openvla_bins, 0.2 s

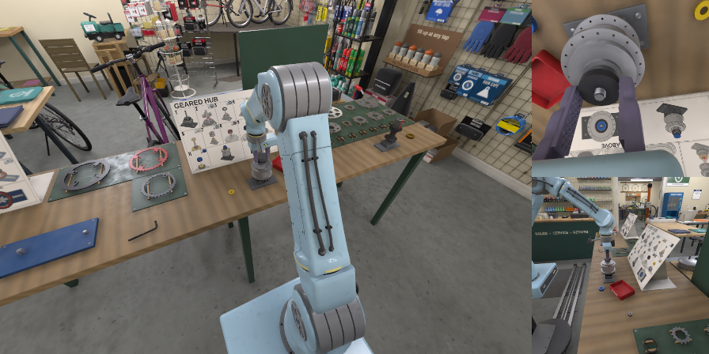R -33 -70 786, 0 71 70, -91 29 -30, 37. Camera 641, 0 -71 -71

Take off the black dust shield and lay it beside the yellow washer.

123 116 116 128 128 128 0
